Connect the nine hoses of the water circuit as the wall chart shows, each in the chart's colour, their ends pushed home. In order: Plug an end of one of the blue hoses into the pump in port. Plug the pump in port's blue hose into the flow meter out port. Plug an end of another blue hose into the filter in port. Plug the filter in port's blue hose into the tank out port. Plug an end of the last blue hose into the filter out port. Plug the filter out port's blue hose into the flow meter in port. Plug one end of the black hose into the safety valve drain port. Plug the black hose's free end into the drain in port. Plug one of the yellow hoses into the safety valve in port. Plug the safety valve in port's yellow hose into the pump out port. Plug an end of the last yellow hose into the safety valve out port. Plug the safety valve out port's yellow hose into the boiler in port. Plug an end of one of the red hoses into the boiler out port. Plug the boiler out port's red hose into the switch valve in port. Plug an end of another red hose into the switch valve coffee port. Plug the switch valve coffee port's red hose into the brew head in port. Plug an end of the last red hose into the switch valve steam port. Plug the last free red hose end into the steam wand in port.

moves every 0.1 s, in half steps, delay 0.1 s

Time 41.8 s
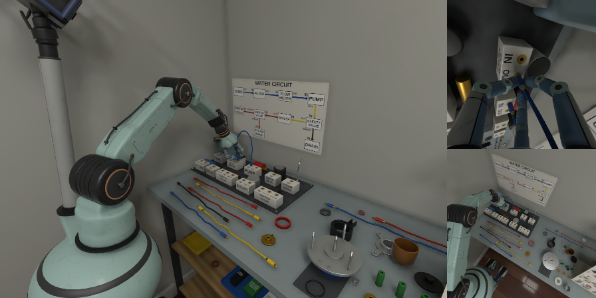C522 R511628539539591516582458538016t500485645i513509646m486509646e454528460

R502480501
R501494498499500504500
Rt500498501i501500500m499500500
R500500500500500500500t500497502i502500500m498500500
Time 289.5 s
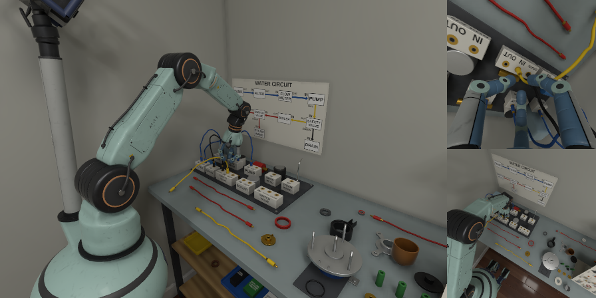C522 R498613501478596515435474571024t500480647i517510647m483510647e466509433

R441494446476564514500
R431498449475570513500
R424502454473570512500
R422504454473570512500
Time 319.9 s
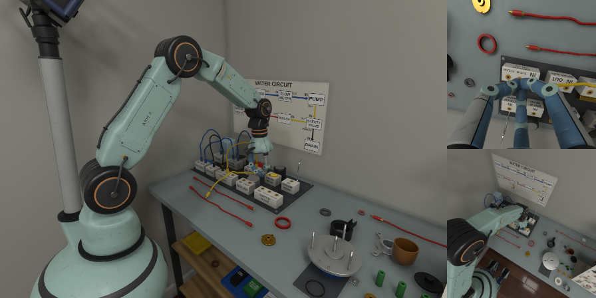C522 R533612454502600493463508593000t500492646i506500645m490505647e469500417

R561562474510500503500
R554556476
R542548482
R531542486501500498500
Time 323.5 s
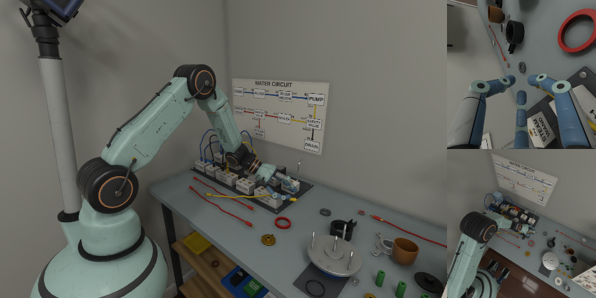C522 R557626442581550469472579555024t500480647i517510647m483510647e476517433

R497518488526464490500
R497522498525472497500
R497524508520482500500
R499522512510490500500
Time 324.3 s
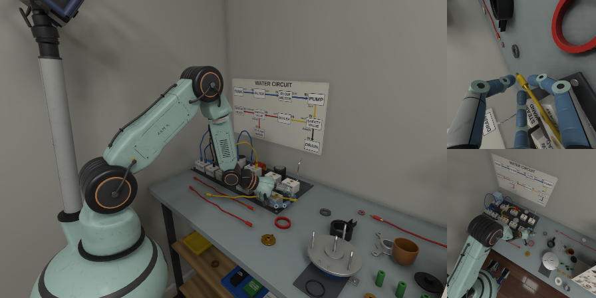C522 R556633443588547501462570561024t500480647i517510647m483510647e481519428

hold
R503504500508500496500
R506508499515502494500
R507512498516502492500
R506510499517502491500
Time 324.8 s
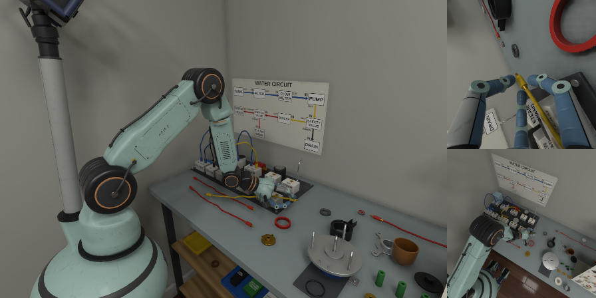C522 R557634443589545503464567565024t500480647i517510647m483510647e483521429

hold
R502502501
hold
Rt500506500i496497500m504497500
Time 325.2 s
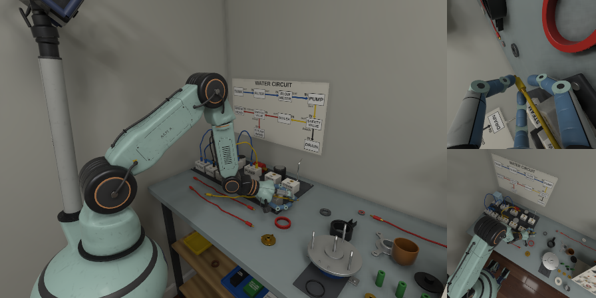C522 R558635443591541505467563570024t500480647i517510647m483510647e485524429

hold
Rt500506500i496497500m504497500
Rt500506500i495498500m505497500
Rt500506500i495498500m505497500
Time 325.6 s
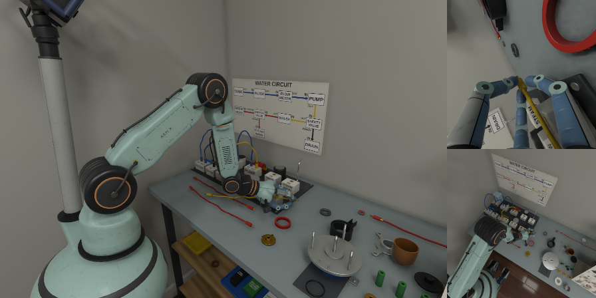C522 R558635443591541505467563570014t500486647i513507647m486508647e485524429

Rt500504500i495498500m503498500
Rt500505497i494496496m507496496
Rt500512492i484490489m517490488
Rt500520487i476486481m526485480
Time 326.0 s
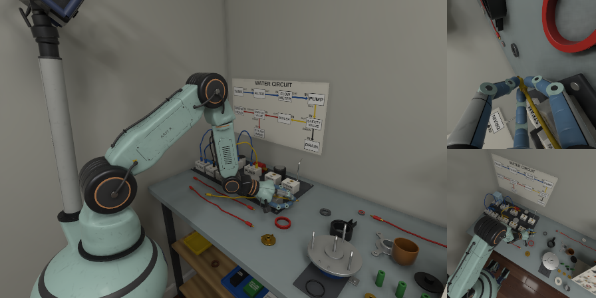C522 R558635443591541505467563570010t500489647i511507647m488507647e485524429

Rt500521487i474486480m526485480
Rt500520488i475487481m525486481
hold
hold
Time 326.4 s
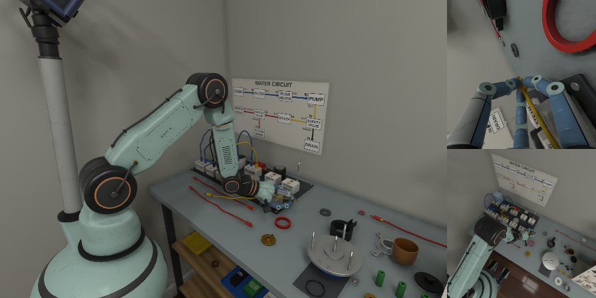C522 R558635443591541505467563570007t500490646i511505646m489506646e485524429

Rt500518489i476488483m524487483
Rt500509495i488494493m512493493
Rt500499500i500500501m500500501
Rt500498500i502501500m498501500
Rt500496500i503502500m497502500
Rt500493500i505503499m495503499
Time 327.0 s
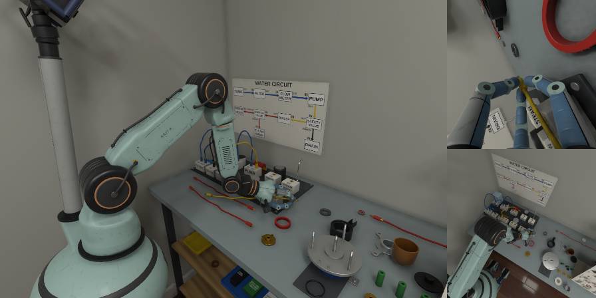C522 R558635443591541505467563570012t500488646i513506647m487507647e485524429

Rt500492500i506504499m494504499
Rt500495500i503503500m497502500
hold
hold
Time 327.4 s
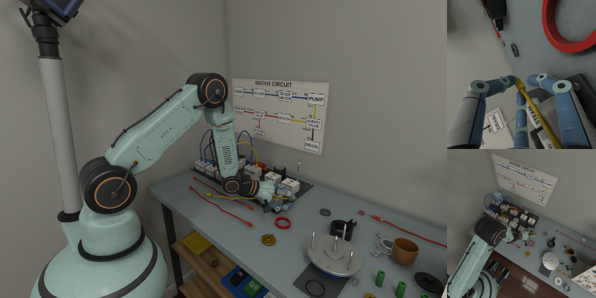C522 R558635443591541505467563570024t500480646i518510646m483510646e485524429

hold
R500500500500496497500
R500500500500492497500
R500500497500492497500
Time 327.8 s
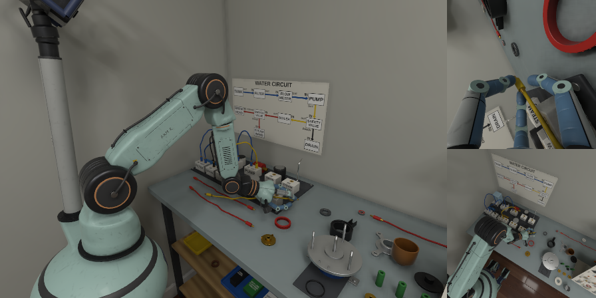C522 R558635443591540507467564569024t500480646i517510646m483510646e485524429

R500500497500492497500
hold
hold
hold
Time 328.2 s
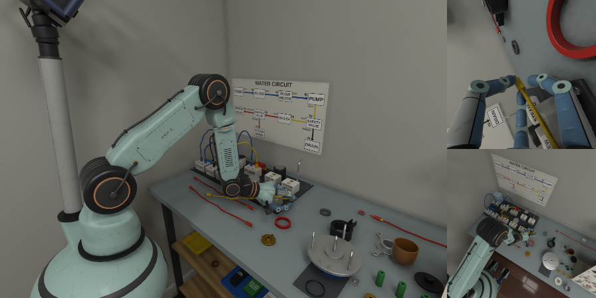C522 R558635443591539511464564568024t500480646i517510646m483510646e486524428

Rt500504500i497498500m504498500
hold
Rt500504500i497498500m504498500
Rt500504500i496498500m504498500
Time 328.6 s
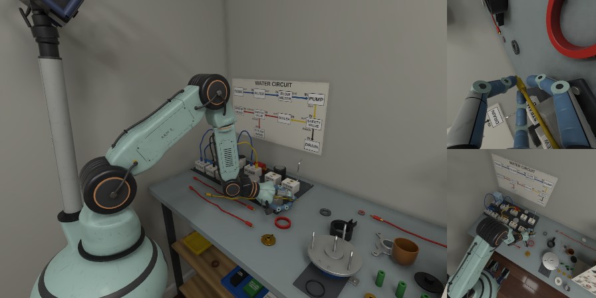C522 R558635443591539511465564568018t500483646i515509646m486508646e486524428

Rt500504500i496498500m504498500
Rt500504500i496498500m504498500
Rt500500501i496498500m500499500
Rt500504498i495497497m506496496
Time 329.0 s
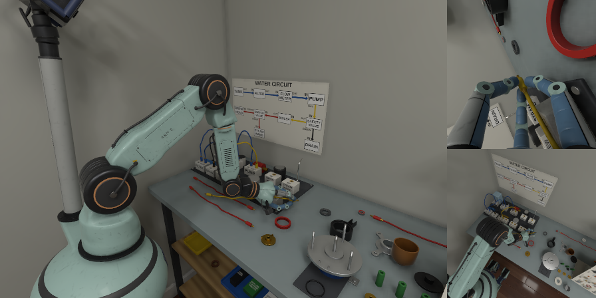C522 R558635443591539511465564568012t500487647i512507647m488507647e486524428

Rt500512493i485491490m516490489
Rt500518489i479487484m523487483
Rt500514492i483490489m518490489
hold
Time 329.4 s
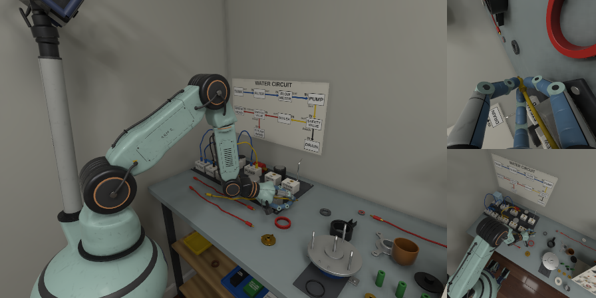C522 R558635443591539511465564568008t500488645i511506645m490505645e486524428

Rm517491490
hold
hold
hold
R500488500502502501500
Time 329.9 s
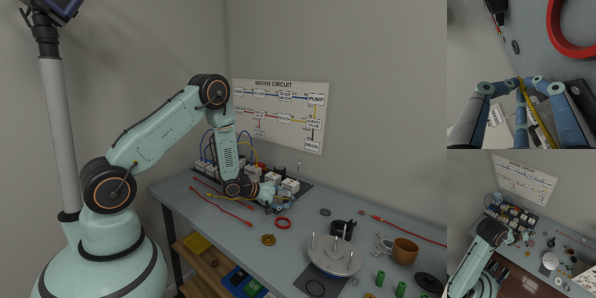C522 R558635443591539511465564568008t500488645i511506646m490506645e486524428

R498474499505504504500
R495456496516512512500
R491446493528524522500
R487440490541534532500i482490488m518490488
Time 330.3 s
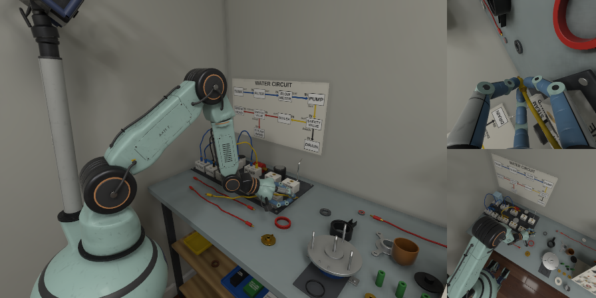C522 R557630443590542509465559573008t500488645i511506646m490506645e483518426

R486444489547540534500t500515492i481489487m520490488
R489448489542542530500t500517490i478488485m522488485
R493456492530538523500t500519489i476487482m524487483
R498464496508532516500
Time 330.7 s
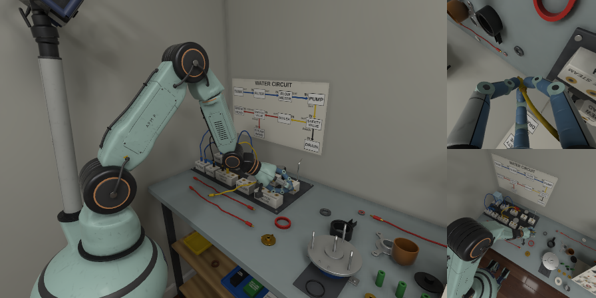C522 R554618440580560501480525595008t500489645i511506646m490506645e471502418

R500472497490528513500
R502478497483526515500t500518489
R502478497485526519500
R502478494490526525500
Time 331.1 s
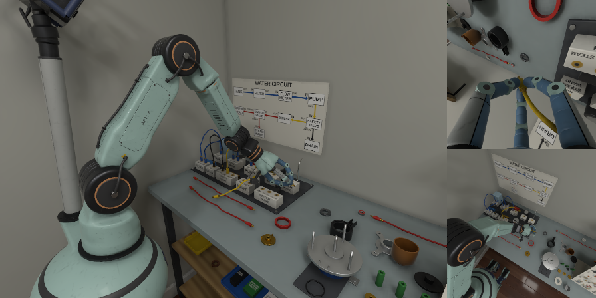C522 R554612439572568484498525597007t500489645i511506645m490506645e467499417

R501478493497524533500
R503478492508522539500
R503478492518518542500
R503478492528514545500
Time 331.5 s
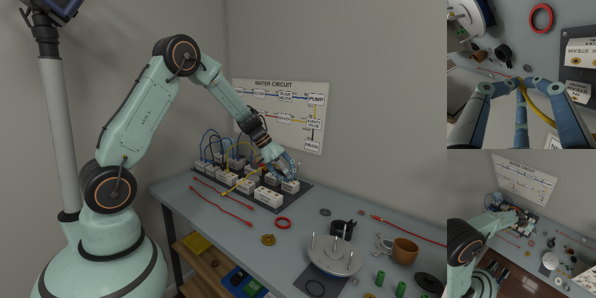C522 R554607438551582472509527596007t500489645i511506645m490506645e468499416

R502478491537510544500
R502480491546504541500
R501480493553498536500
R493480499552492528500
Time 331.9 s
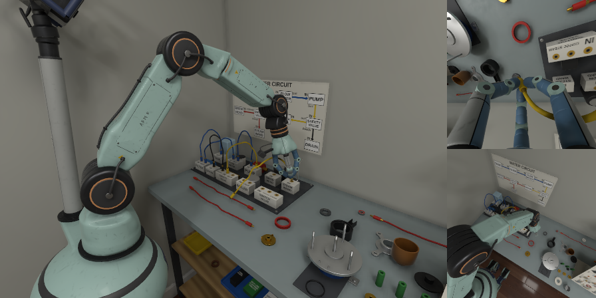C522 R554603437521598494510504599007t500489645i511506645m490506645e472498409

R477482513547484521500
R452482539532470517500
R431484563516456512500
R416484579505446506500
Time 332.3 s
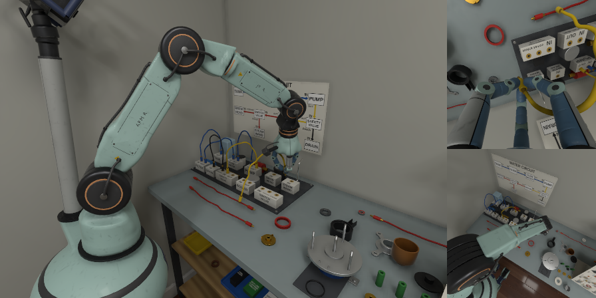C522 R549598442502596527499473596007t500489645i511506645m490506645e473497402

R408484585501440506500
R407484587501438506500
R408486588502438504500
R414496585502442504500
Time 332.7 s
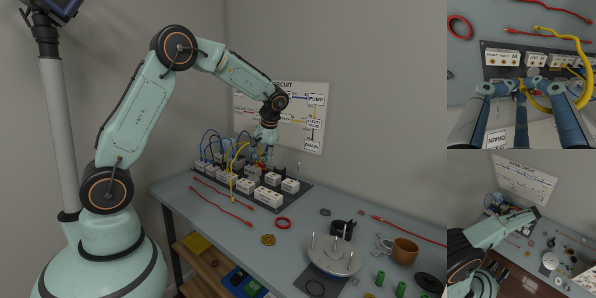C522 R529594460487596527460470587007t500489645i511506645m490506645e467495408

R422510584502448504500m524488484
R443542577502464501500
R461572569502480501500
R476588560502492501500
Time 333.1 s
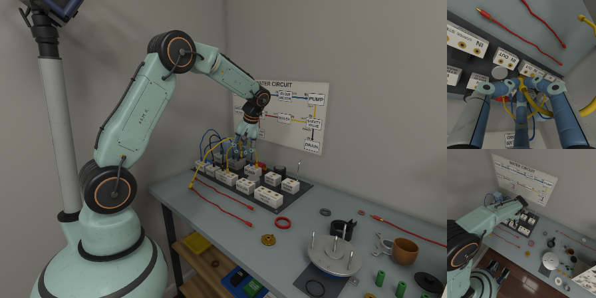C522 R512597478477595520432469566007t500489645i511506645m490506645e466498417

R483588555
R482572552
R483550550
R483534545
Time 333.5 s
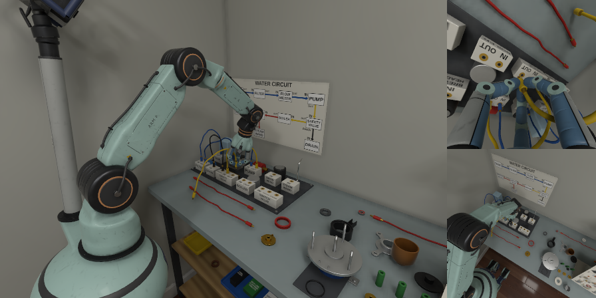C522 R507615490475595520429469564007t500489645i511506645m490506645e470507427

R482528539
R488518529
R492510519
hold
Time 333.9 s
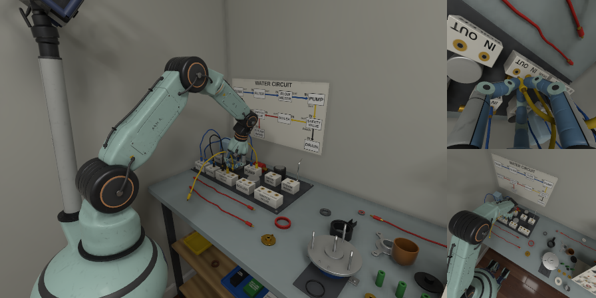C522 R504621499476595520430469564007t500489645i511506645m490506645e471512433

R499502502m524486482
hold
hold
R501512498t500519488i475486481m525486481
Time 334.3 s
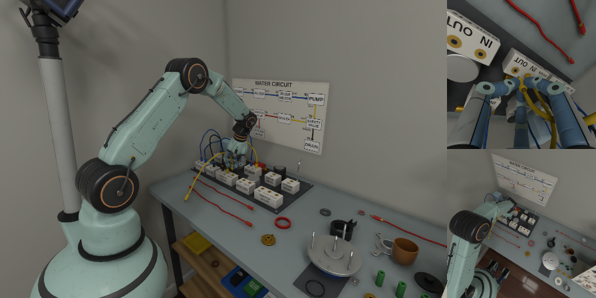C522 R504622500476595520430468564007t500489645i511506645m490506645e471513433

R502522497t500520488m526485480
R502524497i474485480
R501518498
hold
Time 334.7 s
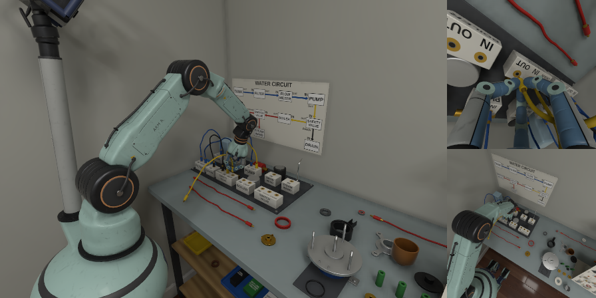C522 R504626499476595520430468564007t500489645i511506645m490505645e472514434

R498502499
hold
R500500500
hold
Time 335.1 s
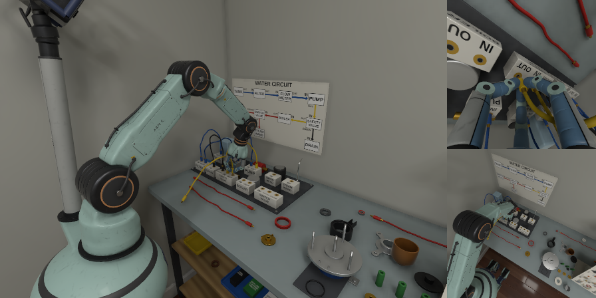C522 R504627499476595520430468564007t500489645i511506645m490505645e472515434

R500502503
R500506503
R500508503499500502500
R500506503
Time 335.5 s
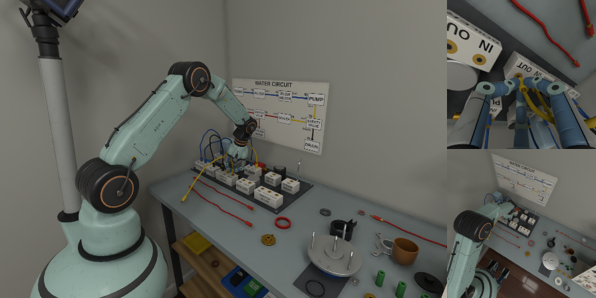C522 R504628500476595520430468564007t500489645i511506645m490505645e472515435

R500506503
R500510503
R499510502
R499510502
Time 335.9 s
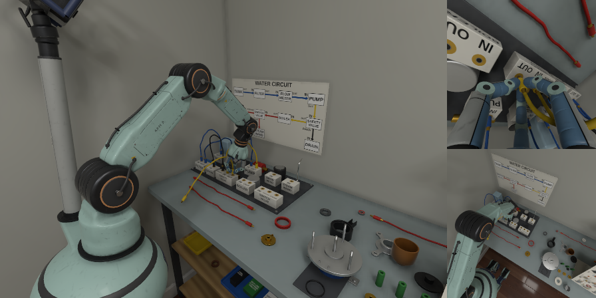C522 R504628500475595520430468564007t500489645i511506645m490505645e473517436

hold
hold
hold
R499512502
R499518502
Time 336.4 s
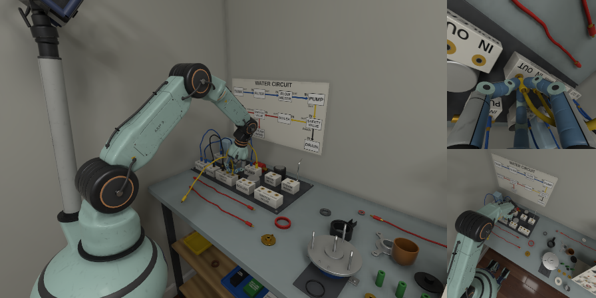C522 R504629500475595520430468564007t500489645i511506645m490505645e473517436

R499520502
R499520502
R499520502
hold
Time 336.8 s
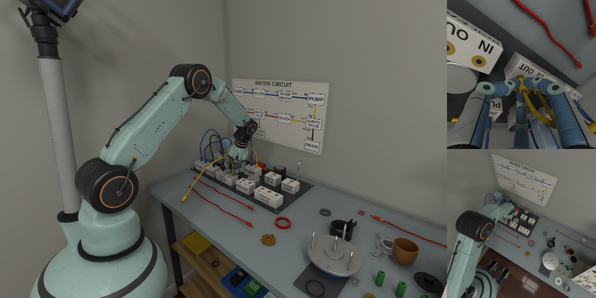C522 R504630500475595520430468564007t500490645i510507645m490506645e473517436

hold
R499508502t500518489i476485482m525485481
R499498502t500514492i481489488m519489487
R499496502t500505498i493496497m507496497
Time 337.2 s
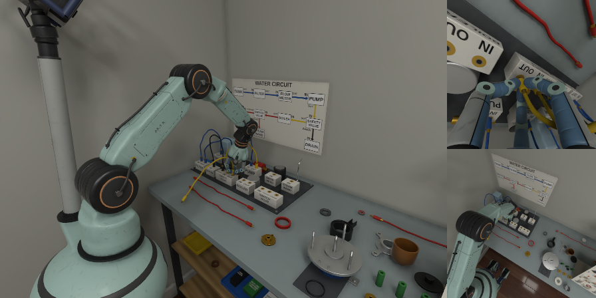C522 R504629500475595520430468564007t500489645i510506645m490506645e473517436

R499498502t500499500i500501500m499501500
Rt500498500i502502500m498502500
Rt500499499
hold
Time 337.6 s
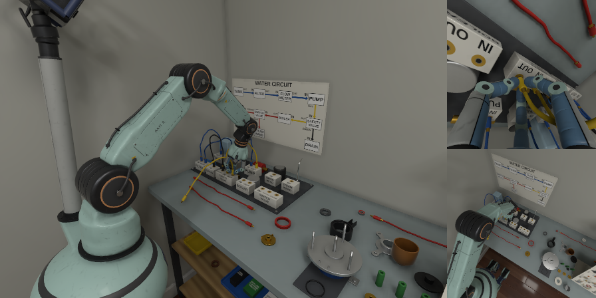C522 R504629500475595520430468564012t500487646i513507646m488507646e473517436

Rt500500499
Ri499500499
hold
R499496502
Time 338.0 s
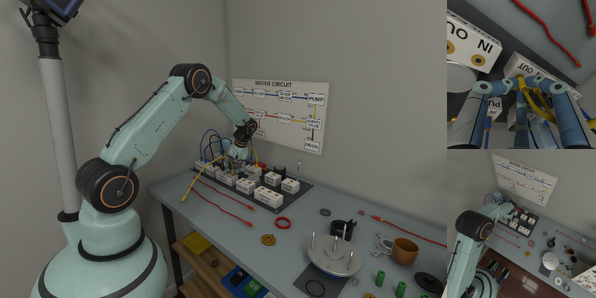C522 R504629500475595520430468564013t500486645i514508646m488507646e473517436

R496488502
R496480502
R499476502
R499484502t500501500
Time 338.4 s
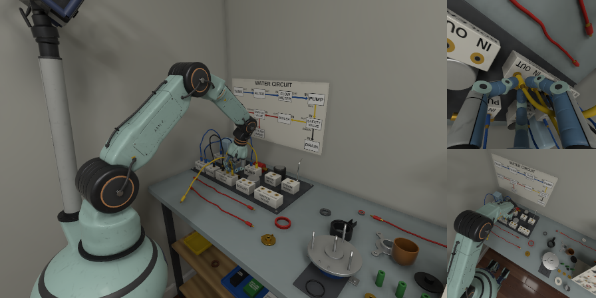C522 R503627500475595520430468564013t500486645i513508645m488507646e472515435

Ri499500500
R500500500t500499500i500500501m498501500
Rt500496502i499499502m502498501
hold
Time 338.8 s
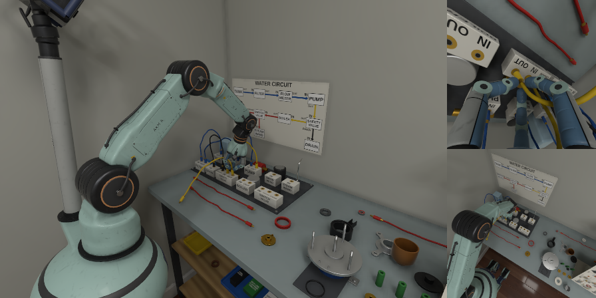C522 R503625501475595520430468564013t500486645i513508645m488507646e471514435

Ri497498501
Ri496497500m504498500
Ri495497500m505498500
Ri495497500m505498500
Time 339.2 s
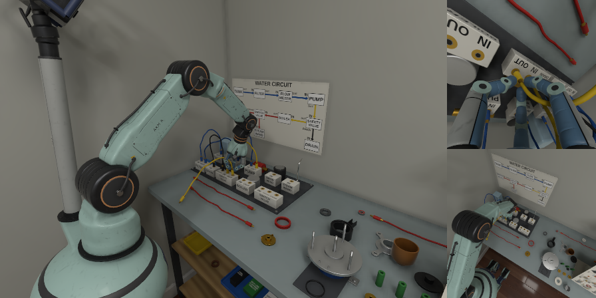C522 R503624500475595520430468564012t500483647i511507647m490506647e471514435

Ri495497499m505497500
Ri498499499m505497500
Rt500501500i498498499m502499499
Rt500509496i488493493m510494493
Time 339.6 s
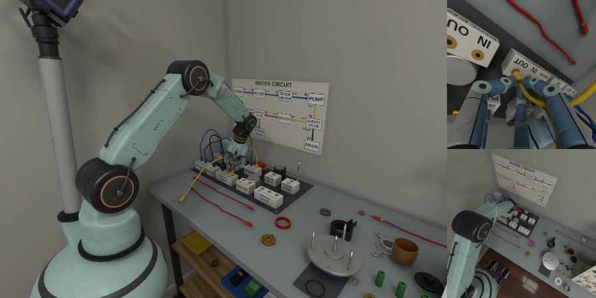C522 R503624500475595520430468564007t500482647i508505648m494503648e471514435

Rt500515493i479489487m518490487
Ri480489487m518490487
R500502500
R500504497
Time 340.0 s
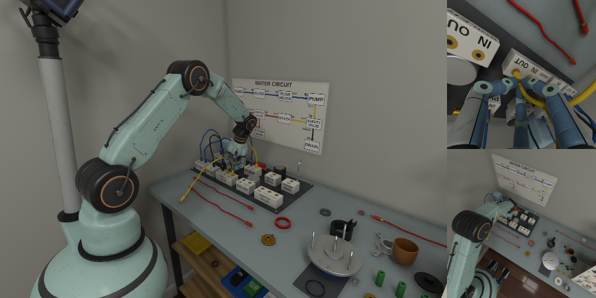C522 R503624500475595520430468564002t500486646i507503647m495502647e471514435

R501510496
R501516496t500514493i479489485m519489485
R500524497t500515492i477487483m521488483
R498530499t500517491i475486481m523487481
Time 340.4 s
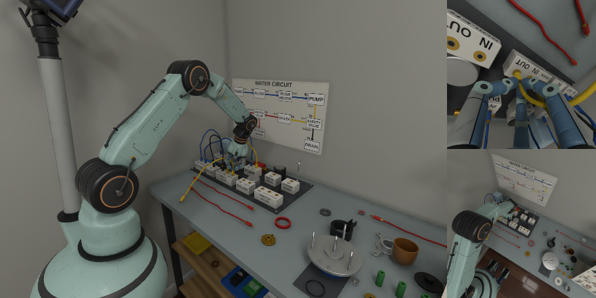C522 R504625500475595520430468564002t500486645i507504647m496503646e472514434

R497536500
Rm521486483
R498528499t500515492
hold
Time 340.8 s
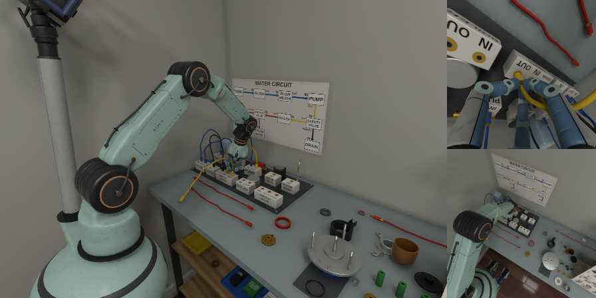C522 R504627500476595520430468564001t500489644i506506646m497505645e472515435

hold
R498532499
R498536499
hold
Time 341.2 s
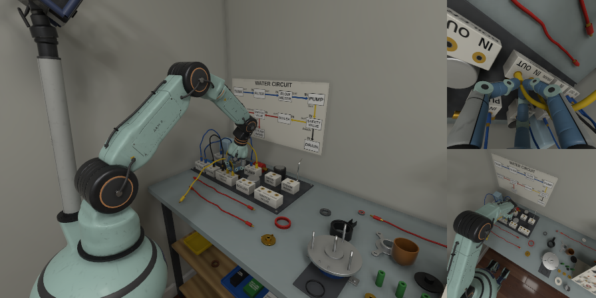C522 R504627500476595520430468564001t500489644i506506646m497505645e472516435

R500532497
R498514499
R498496499t500513493i477483482m521484483
R500492497t500508496i484487488m513488489
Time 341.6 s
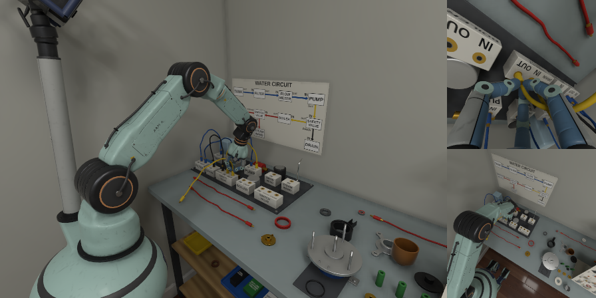C522 R504627500475595520430468564002t500489644i506507646m497506646e472516435

R500494497t500499500i499497496m498497497
Rt500493502i510503499m487504500
Rt500492503i512504500m485505501
Rt500492502i513505501m485506502
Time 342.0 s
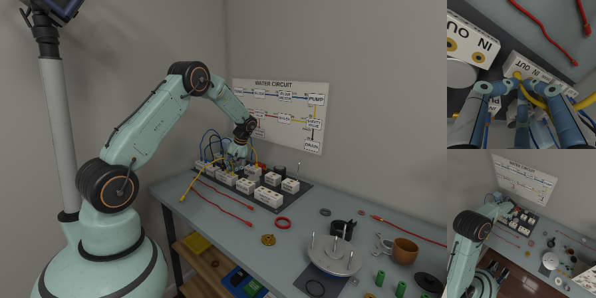C522 R503626500475595520430468564005t500486645i507506645m494505645e472515435

Rt500496501i507503501m493503501
Rt500499500i502501501m499501501
R501498498t500501500m501500500
R506478495
